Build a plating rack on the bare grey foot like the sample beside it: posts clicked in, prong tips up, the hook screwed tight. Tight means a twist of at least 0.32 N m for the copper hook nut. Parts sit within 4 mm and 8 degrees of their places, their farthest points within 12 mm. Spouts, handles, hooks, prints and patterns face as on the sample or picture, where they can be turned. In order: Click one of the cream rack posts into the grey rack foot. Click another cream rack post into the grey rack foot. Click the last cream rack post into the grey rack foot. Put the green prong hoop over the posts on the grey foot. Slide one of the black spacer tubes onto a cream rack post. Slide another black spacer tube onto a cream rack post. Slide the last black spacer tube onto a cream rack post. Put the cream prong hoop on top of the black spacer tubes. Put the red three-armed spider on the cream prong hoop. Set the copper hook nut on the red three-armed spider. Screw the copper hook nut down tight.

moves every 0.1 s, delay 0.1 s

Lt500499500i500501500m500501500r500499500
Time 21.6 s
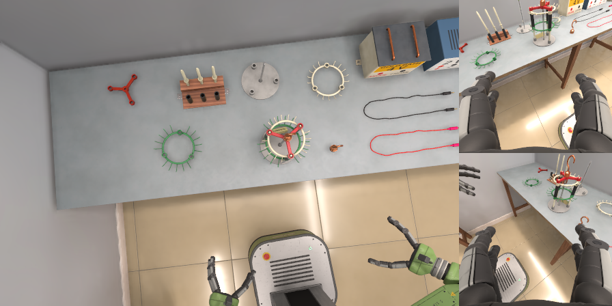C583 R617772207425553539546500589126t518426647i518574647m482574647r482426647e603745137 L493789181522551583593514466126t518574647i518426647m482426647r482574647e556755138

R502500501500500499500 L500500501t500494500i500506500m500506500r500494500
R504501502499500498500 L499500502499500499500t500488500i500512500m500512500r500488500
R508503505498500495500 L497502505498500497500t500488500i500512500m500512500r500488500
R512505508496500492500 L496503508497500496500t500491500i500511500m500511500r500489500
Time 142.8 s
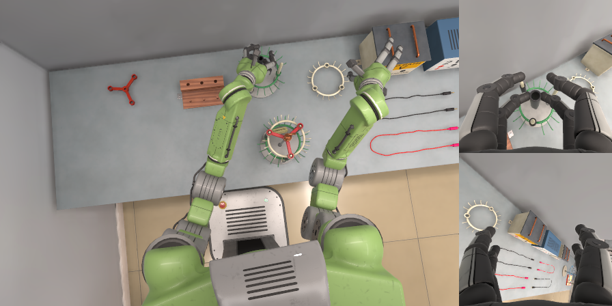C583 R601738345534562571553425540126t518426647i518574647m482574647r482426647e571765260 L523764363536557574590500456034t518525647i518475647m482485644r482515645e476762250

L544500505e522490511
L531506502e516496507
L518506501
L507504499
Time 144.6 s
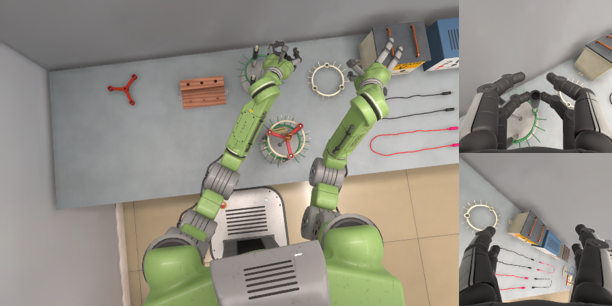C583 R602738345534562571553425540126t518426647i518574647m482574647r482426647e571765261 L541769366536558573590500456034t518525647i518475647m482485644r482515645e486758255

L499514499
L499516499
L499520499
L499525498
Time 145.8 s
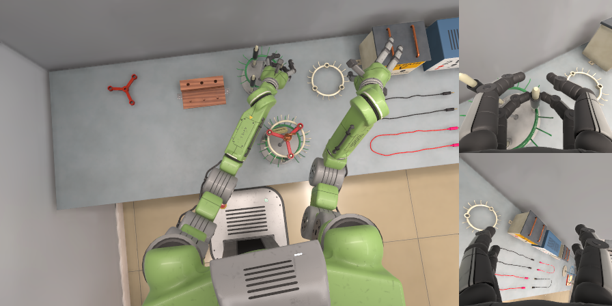C583 R602738345534562571553425540126t518426647i518574647m482574647r482426647e571765261 L541794366536558573590500456034t518525647i518475647m482485644r482515645e484766251

hold
Lm500496499r500504499
Lm500490499r500510499
Lm500492498r500508498
Lm500490499r500510499
Lm500493502r500507502
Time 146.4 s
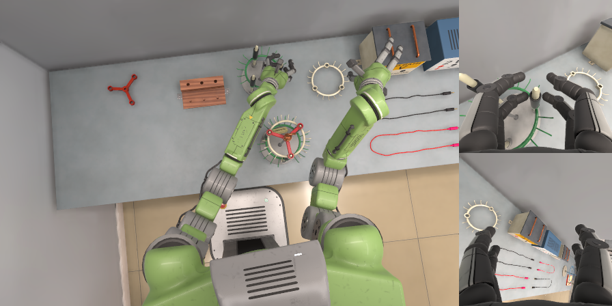C583 R602738345534562571553425540126t518426647i518574647m482574647r482426647e571765261 L541794366536558573590500456034t518525647i518475647m482479643r482522644e484766251

Lm500496503r500503503
Lm500500503
Lm500502503
Lm500501502
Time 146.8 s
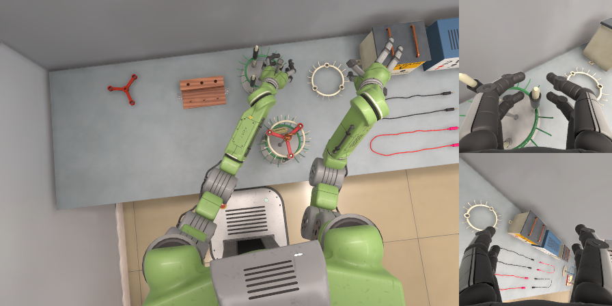C583 R602738345534562571553425540126t518426647i518574647m482574647r482426647e571765261 L541794366536558573590500456034t518525647i518475647m482473645r482528646e484766251

Lm500500501
hold
Lm500500499
hold
L499498498
L498494497
L497489494
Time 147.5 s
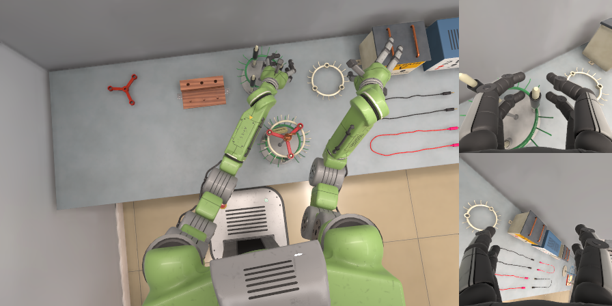C583 R602738345534562571553425540126t518426647i518574647m482574647r482426647e571765261 L541794366536558573590500456034t518525647i518475647m482474646r482527646e484766251

L495481490
L493474486
L492469484
L491468482
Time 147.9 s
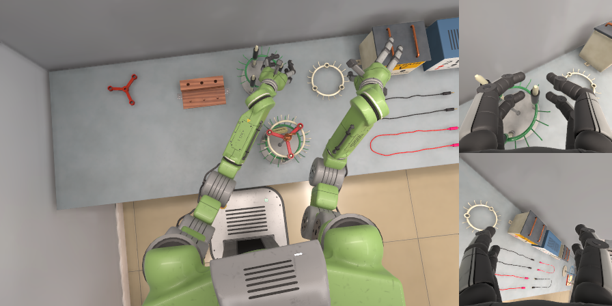C583 R602738345534562571553425540126t518426647i518574647m482574647r482426647e571765261 L539785362536558573590500456034t518525647i518475647m482474646r482527646e483766249

L490468481
L490470481
L492477485
L495485489
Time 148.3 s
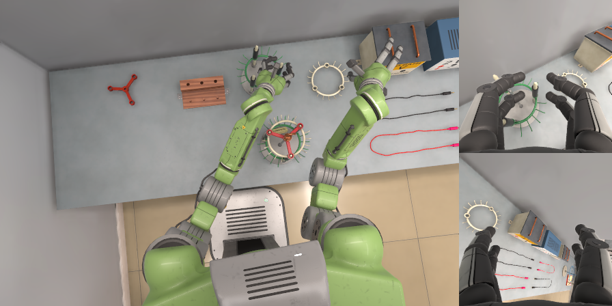C583 R602738345534562571553425540126t518426647i518574647m482574647r482426647e571765261 L535772355536558573590500456034t518525647i518475647m482474646r482527646e481765245

L497492494
L499497498
hold
hold
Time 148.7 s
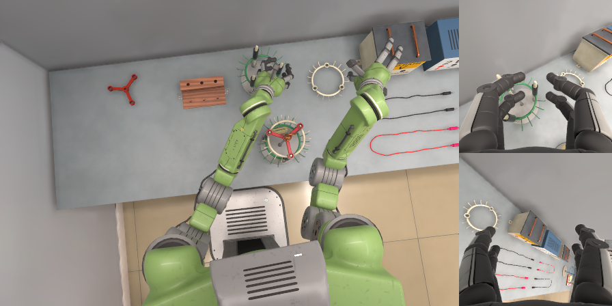C583 R602738345534562571553425540126t518426647i518574647m482574647r482426647e571765261 L534770353536558573590500456034t518525647i518475647m482474646r482527646e480765243

R497500499t500503500i500497500m500497500r500503500 L495498500500499500500
R495501499501499502500t500508500i500492500m500492500r500508500 L489496501500498501500
R491504500501499503500t500512500i500488500m500488500r500512500 L480494504500497501500
R488506501501499505500t500511500i500489500m500489500r500511500 L471493507500495502500
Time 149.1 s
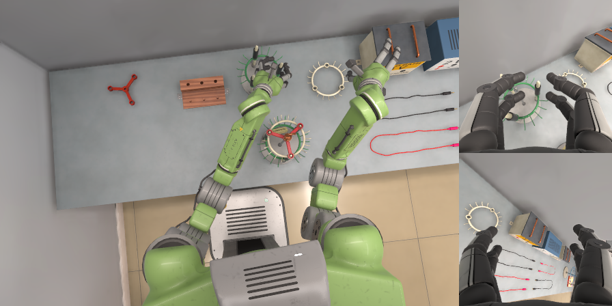C583 R600739345532562571554426540121t518432647i518568647m482568647r482432647e570765260 L531769354534558574591501458034t518525647i518475647m482474646r482527646e480765244

R483509502502498507500t500508500i500489500m500489500r500511500 L459491509500494503500
R479511502503497508500t500506500i500489500m500489500r500511500 L450488509501493503500
R476513502503497510500t500505500i500489500m500489500r500511500 L442486508501491503500
R474514502502496511500t500505500i500489500m500489500r500511500 L437486507500490504500
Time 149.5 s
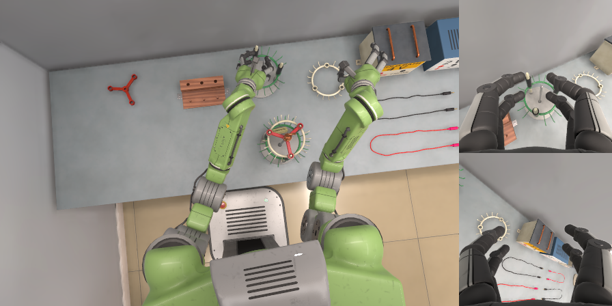C583 R593744346524563574560431540096t518443647i518554647m482554647r482446647e569767258 L513765358525559577594504466034t518525647i518475647m482474646r482527646e476764245

R473515501502496511500t500507500i500489500m500489500r500511500 L435486504500490505500
R473514500502497511500t500508500i500489500m500489500r500511500 L436486501500490505500
R473514499501497512500t500509500i500489500m500489500r500511500 L435486498499489505500
R473513498501497513500t500509500i500488500m500488500r500512500 L436486495499489505500
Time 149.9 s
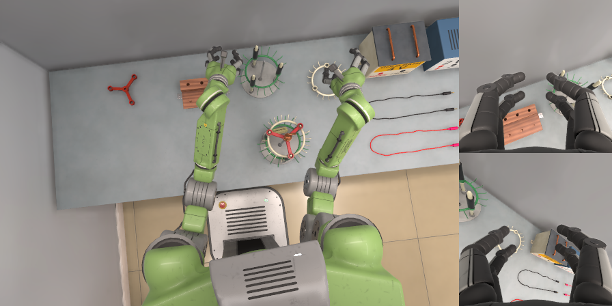C583 R581750347510564577569440541075t518451647i518542647m482542647r482458647e567770253 L486760360510560579597510480034t518525647i518475647m482474646r482527646e469762245

R473513497501497513500t500509500i500488500m500488500r500512500 L436486491500490505500
R473512495501497512500t500508500i500488500m500488500r500512500 L437487488499490505500
R473511494500497512500t500511500i500494500m500494500r500506500 L438486485499489505500
R474511494500497512500t500512500i500494500m500494500r500506500 L439486482499489506500
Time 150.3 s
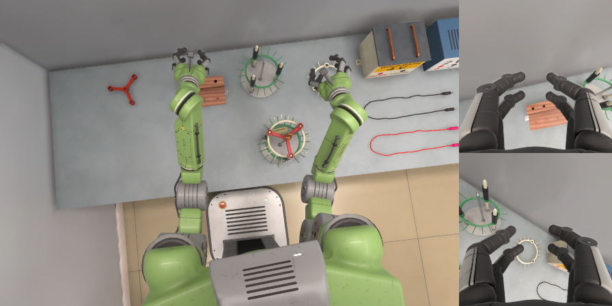C583 R569756346495563577577453543051t518462647i518528647m482528647r482472647e565773248 L458754356494561579598517494034t518525647i518475647m482474646r482527646e463760244

R474511493499497513500t500512500 L441487479499489506500
R473511492499497513500t500504499i500491498m500491498r500509498 L441487477498489505500
R474510491499497513500t500514495i500477492m500477492r500523492 L443487474498489505500
R475509491498498513500t500504499i500496499m500496499r500504499 L444488471498489506500
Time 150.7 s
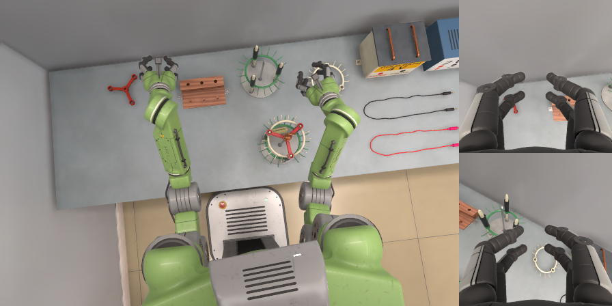C583 R558761344480562576582468547032t518473647i518521646m482521646r482479646e563775242 L432749347478562575597524509034t518525647i518475647m482474646r482527646e457759241

R475508490498498513500t500501501i500506502m500506502r500494502 L446488467498489506500
R475507489498498513500i500513504m500513504r500487504 L448487465498489505500
R477507488497497512500 L454489465498490505500
R480506489497498511500 L460490468498491505500
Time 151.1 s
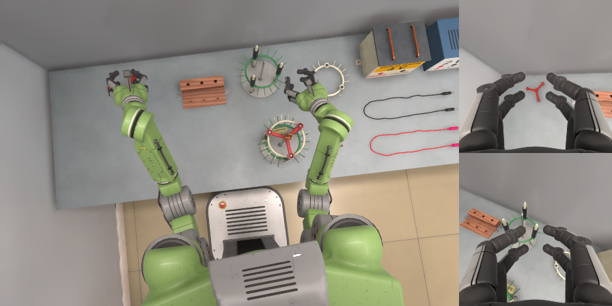C583 R547764340467559573586486550029t518476647i518522647m482522647r482478647e562777236 L409744334462562569592532522034t518525647i518475647m482474646r482527646e452758238

R484505491498498509500 L468492472498492504500
R488503492498499507500 L476493477498493503500
R492502494499499505500 L484495484498495502500
R495501496499499503500 L491496490499497502500
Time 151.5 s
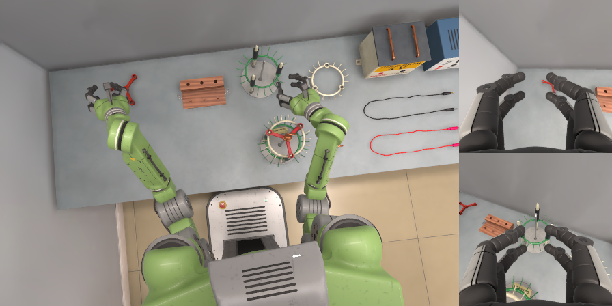C583 R540766336459557571586498552031t518476647i518523647m482523647r482477647e562778232 L396741323452561563588537531034t518525647i518475647m482474646r482527646e450757234

L496499494
hold
hold
hold
hold
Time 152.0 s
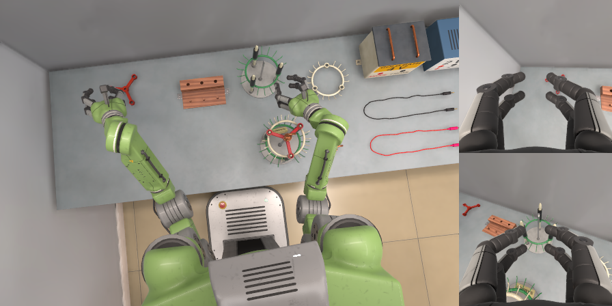C583 R539766335457557570585500553031t518476647i518523647m482523647r482477647e561778231 L394740321450561562587538532034t518525647i518475647m482474646r482527646e449757234

hold
L501499499
L502499499
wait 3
B499498500
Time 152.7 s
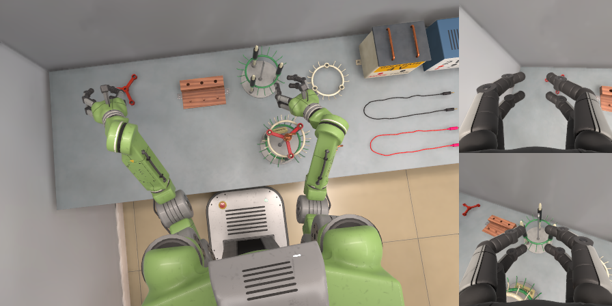C583 R539766335457557570585500553031t518476647i518523647m482523647r482477647e561778231 L395740321450561562587538532034t518525647i518475647m482474646r482527646e450757234

B496490500
B491479500
B487467501
B484457501
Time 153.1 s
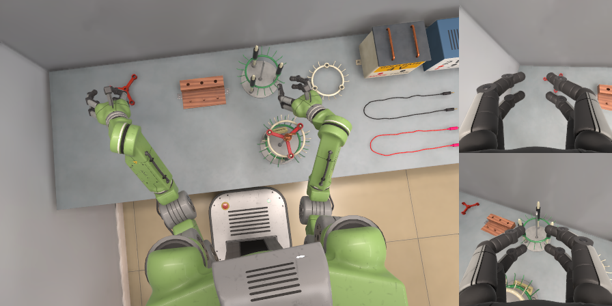C583 R543766334457558570585499553031t518476647i518523647m482523647r482477647e566778230 L399741320451561562587538532034t518525647i518475647m482474646r482527646e454757232

B481449500
B478444500
B476440501
B476438501
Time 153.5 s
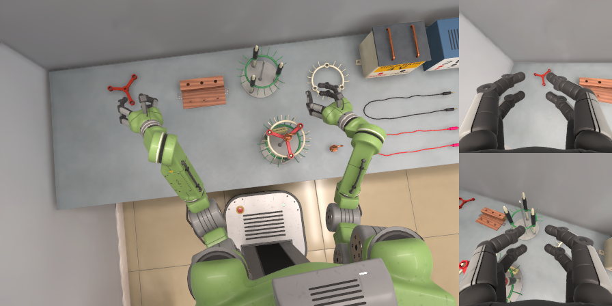C583 R568766328457557570585500553031t518476647i518523647m482523647r482477647e587778225 L424740313450561562587538532034t518525647i518475647m482474646r482527646e475757227

B476438501
B477441501
B479445501
B482452500
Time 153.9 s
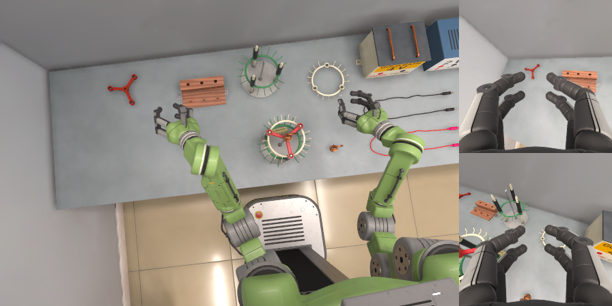C583 R594766321457557570585500553031t518476647i518523647m482523647r482477647e614778218 L450740305450561562587538532034t518525647i518475647m482474646r482527646e502757220

R498500500 B485461500
B488470500
B493481500
hold
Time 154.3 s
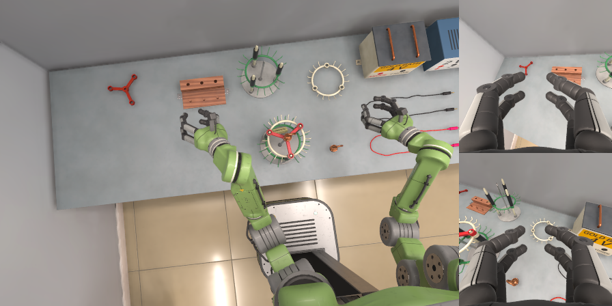C583 R611766317456557570585500553031t518476647i518523647m482523647r482477647e632778213 L467740301450561561586539532034t518525647i518475647m482474646r482527646e520757215

hold
hold
hold
hold
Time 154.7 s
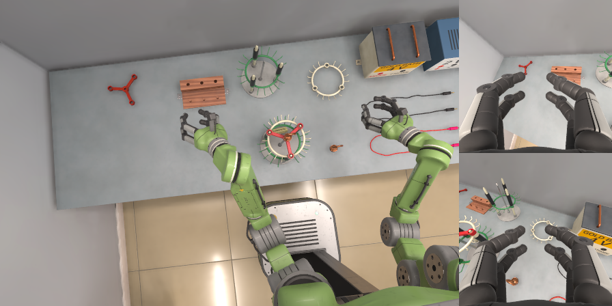C583 R610766317457557570585500553031t518476647i518523647m482523647r482477647e634778213 L466741302450561561587538532034t518525647i518475647m482474646r482527646e522757215

hold
hold
hold
hold
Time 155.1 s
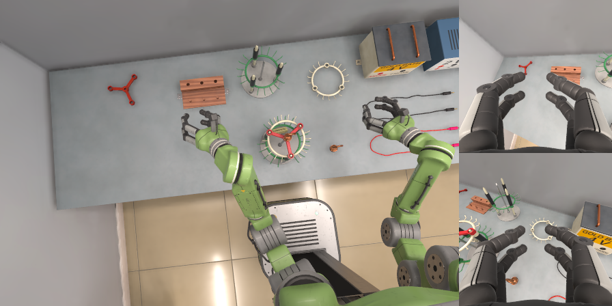C583 R611766317457557570585500553031t518476647i518523647m482523647r482477647e634778213 L467740301450561562586538532034t518525647i518475647m482474646r482527646e522757215

hold
hold
R498503502
R495509506
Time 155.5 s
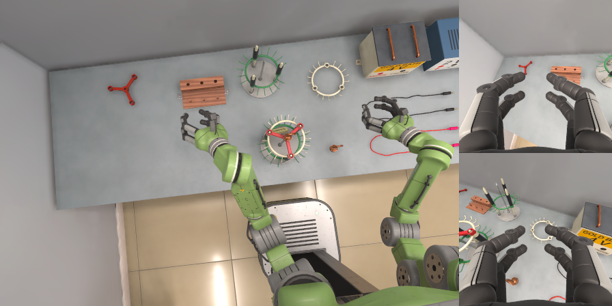C583 R610766317457557570585500553031t518476647i518523647m482523647r482477647e634778213 L466740302450561561587538532034t518525647i518475647m482474646r482527646e522757215

R489518513
R484526520
R480532525501500501500
R477535527
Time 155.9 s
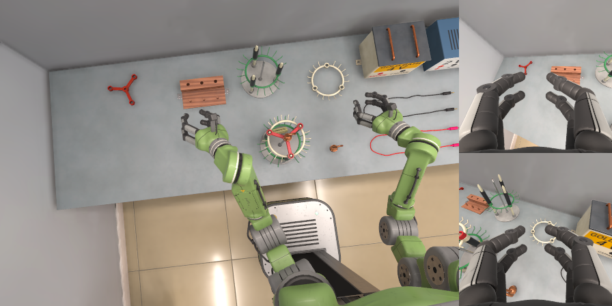C583 R605775324456557570585500553031t518476647i518523647m482523647r482477647e633780215 L467740301450561562587538532034t518525647i518475647m482474646r482527646e522757215

R477536528
R477536528
R478537528502500500500
R478537527
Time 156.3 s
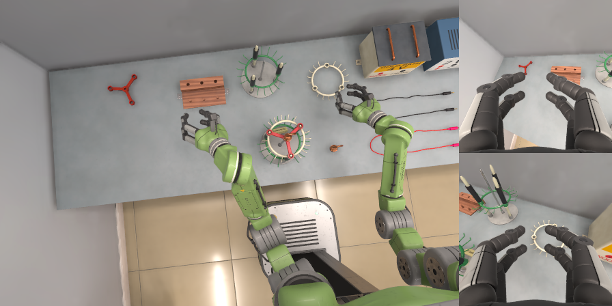C583 R595791336456557570585500553031t518476647i518523647m482523647r482477647e631782220 L467740301450561562587538532034t518525647i518475647m482474646r482527646e522757215

R478539526501501501500
R479539525501501501500
R482537522
R485534519
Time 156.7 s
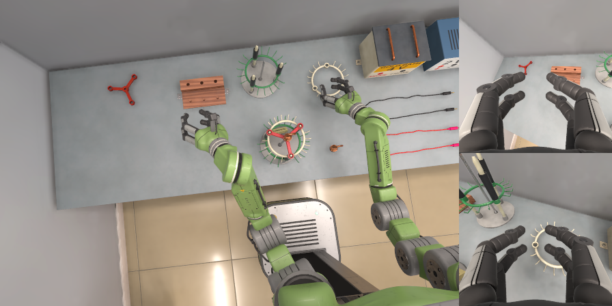C583 R586808348456555571585500553031t518476647i518523647m482523647r482477647e628782227 L467740301450561562587538532034t518525647i518475647m482474646r482527646e522757215

R491525513501500500500
R495515507
R498507502
hold
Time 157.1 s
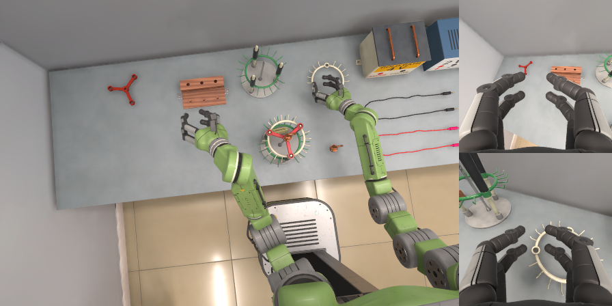C583 R582817353456555571585500553031t518476647i518523647m482523647r482477647e626782233 L467740302450561562587538532034t518525647i518475647m482474646r482527646e522757214

hold
hold
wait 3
R501498500
hold
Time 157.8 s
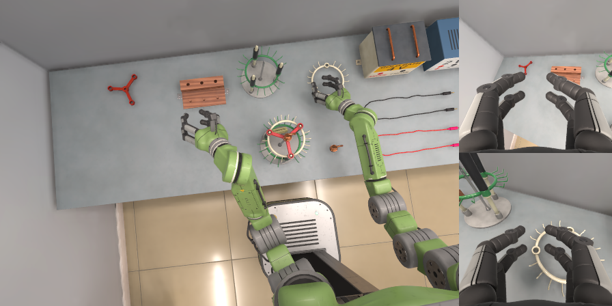C583 R582818353456555571585500553031t518476647i518523647m482523647r482477647e626782233 L467740301450561562587538532034t518525647i518475647m482474646r482527646e522757214

hold
hold
R499506500
R498514502500500501500
R497521504
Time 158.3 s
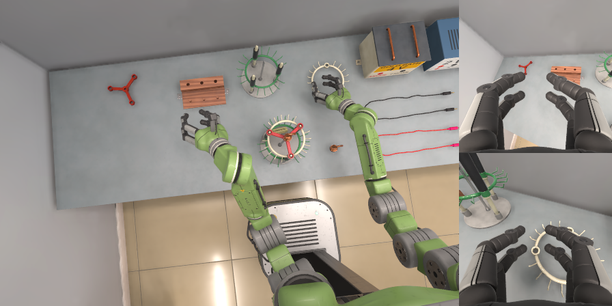C583 R582818354456555571585500553031t518476647i518523647m482523647r482477647e626781233 L467740301450561562587538532034t518525647i518475647m482474646r482527646e522757214

R497525505
R498522504
R499515502
R500507501
